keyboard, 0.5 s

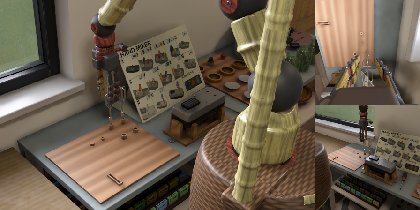R -144 864 1376, 3 100 2, -71 1 70, 53. Base. Camera 1038, 2 55 84, 100 -5 0

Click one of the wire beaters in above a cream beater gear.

> f16 w1
